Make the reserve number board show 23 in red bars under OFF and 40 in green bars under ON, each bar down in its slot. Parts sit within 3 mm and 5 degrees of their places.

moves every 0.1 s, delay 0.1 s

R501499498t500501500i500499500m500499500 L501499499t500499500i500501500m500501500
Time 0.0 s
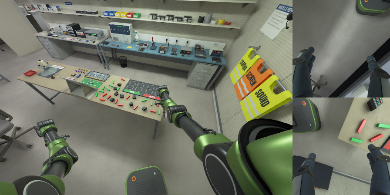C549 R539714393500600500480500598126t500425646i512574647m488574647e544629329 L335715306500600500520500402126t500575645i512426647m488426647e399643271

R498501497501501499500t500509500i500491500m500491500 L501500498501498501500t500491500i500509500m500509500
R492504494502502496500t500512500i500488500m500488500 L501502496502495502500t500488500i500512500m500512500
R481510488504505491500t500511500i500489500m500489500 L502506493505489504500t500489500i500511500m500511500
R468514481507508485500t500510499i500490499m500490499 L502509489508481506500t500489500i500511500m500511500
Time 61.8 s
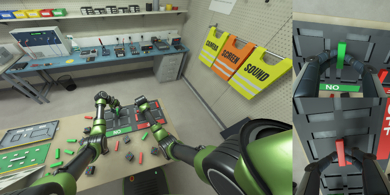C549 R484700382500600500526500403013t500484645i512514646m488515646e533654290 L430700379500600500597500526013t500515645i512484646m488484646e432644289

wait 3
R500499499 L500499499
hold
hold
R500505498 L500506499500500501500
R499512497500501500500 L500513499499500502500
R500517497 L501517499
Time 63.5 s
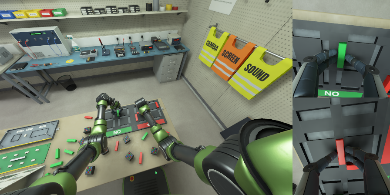C549 R484706381500600500525500403020t500481645i512518646m488518646e533655290 L430706379499600499597502526021t500518645i512481646m488481646e432644290

R515468487500505500500 L479466482500491500500
R524470478500508500500 L463467470500484500500t500502500
R532477472500510500500i500501500m500501501 L451476460501479500500
R536485467500511500500 L443486454500475500500
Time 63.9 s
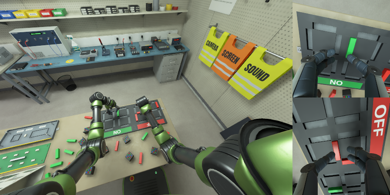C549 R488697378500600500520500402029t500476646i512522646m488523646e535656286 L424697374499600499594502534029t500523645i512477646m488477646e430647285

R538490467500512500500 L440493452500474500500
R538494466500512500500 L440496452500474500500
R539497466499512499500 L440498452500474500500
R539499466499512499500 L440499452500473500500
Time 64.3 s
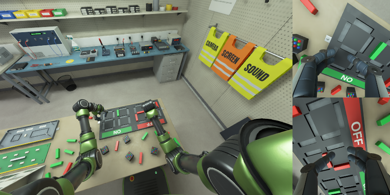C549 R502693366499600501505501400030t500476646i512523647m488523647e542660276 L401693357499600500577500564030t500524645i512477646m488477646e427654271

R539500466499512499500 L440500452500473500500
R539500466500512500500 L440500453500473500500
R539499466500512500500 L440499453500474501500
R539499466500512500500 L440499453500474501500
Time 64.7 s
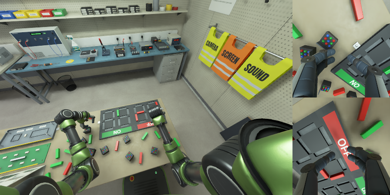C549 R514693356499600500492500400030t500476646i512523647m488523647e549662264 L383693342500600500556500583030t500524645i512477646m488477646e425657261

R539500465500512499500 L440499453500474501500
R539502465500512499500 L443501454499474500500
R538503466500512499500 L447502458499474500500
R535505469500511500500 L456505464500476500500
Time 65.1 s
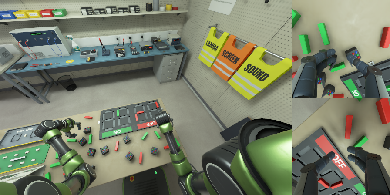C549 R529693343500600500476500403030t500476646i512523647m488523647e555662251 L360693325500600500525500597030t500524645i512477646m488477646e422658255

R531508473500510500500 L465507472500479501500
R522510481499507500500 L477509481500486501500
R514510488 L487509489500492501500
R507507495 L495507495
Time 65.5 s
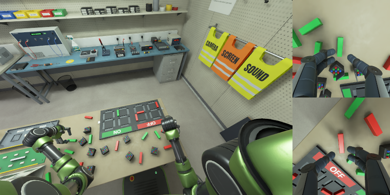C549 R538695336499600500466500406030t500476646i512523647m488523647e558660239 L349695316500600500503500600030t500524645i512477646m488477646e419658252

hold
R501501499
hold
hold
L500512499499500500500
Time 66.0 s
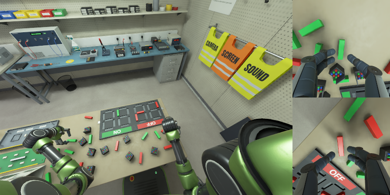C549 R540697334500600500465500406030t500476646i512523647m488523647e559660237 L348697315500600500500500600030t500524645i512477646m488477646e419658252

L500524499t500498500i500502500m500502500
L501530499
L501525499t500498500i500502500m500503500
L501516499t500496500i500504500m500505500
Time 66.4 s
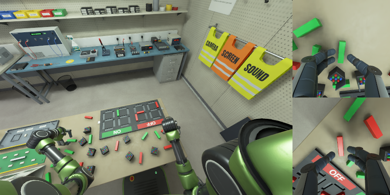C549 R539697334500600500465500406030t500476646i512523647m488523647e559660237 L348704315500600499500501600027t500523645i512478646m488478646e420658252

L501509499t500496500i500504500
Lt500496500i500504500m500505500
L501500499t500496500i500504500m500505500
L501493499t500496500i500504500m500505500
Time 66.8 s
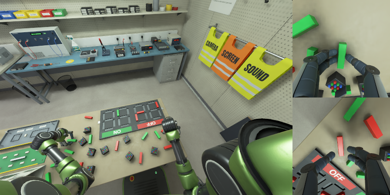C549 R539697334500600500465500406030t500476646i512523647m488523647e559660237 L348708315500600499500501600019t500519645i512482646m488483646e420658251

L501486499t500498500i500504500m500502500
L502472500500502500500t500499500i500499500
L505460504500507500500t500495498i500503499m500504498
L518456515500514500500t500491496i500506497m500508497
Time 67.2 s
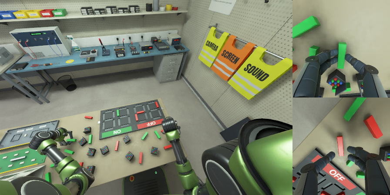C549 R539697334500600500465500406030t500476646i512523647m488523647e559660237 L348705315500600499501501600016t500517646i512484647m488485647e420658251

L534461528500521500500t500488495i500509497m500510496
L548475539500526500500
L556487546500528500500t500490496
L559495548500529499500
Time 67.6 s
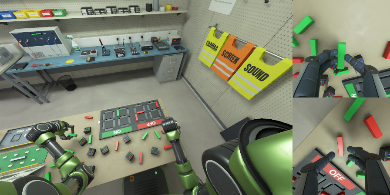C549 R539697334500600500465500406030t500476646i512523647m488523647e559660237 L357692323499600499522501598013t500515644i512485646m488486646e420657255

L560498549500529499500
L559498549501528499500
L560499549501528499500
L560499549501528499500
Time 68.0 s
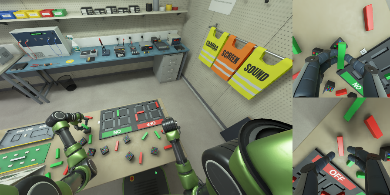C549 R539697334500600500465500406030t500476646i512523647m488523647e559660237 L376691340499600499553501585013t500515644i512485646m488486646e422656262

L560499549500529500500
L559500549500529500500
L559502548500528500500
L556505546501528499500
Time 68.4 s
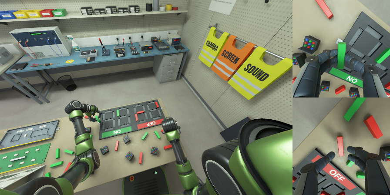C549 R539697334500600500465500406030t500476646i512523647m488523647e559660237 L396691357499600499579501562013t500515644i512485646m488486646e424653272

L552509542501527499500
L542514534501523499500
L532518525500517499500
L519518514500510500500
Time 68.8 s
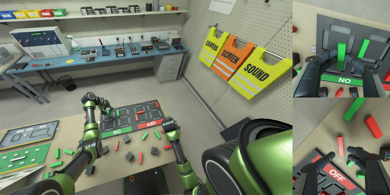C549 R539697334500600500465500406030t500476646i512523647m488523647e558660237 L414694372499600500594501534013t500515644i512485646m488486646e426646285

L509514506
L503508501501501500500
hold
hold
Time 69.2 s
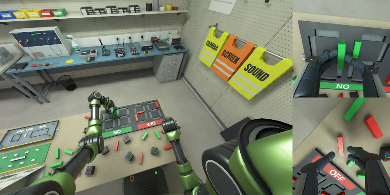C549 R539697334500600500465500406030t500476646i512523647m488523647e558660237 L419699376499600499597501526013t500515644i512485646m488486646e427644289

hold
hold
R501514499501501499500 L500507501500502501500
R501527499m500499500 L500514501500503501500
R501532499t500504499i500497499m500496499 L500518501500503501500
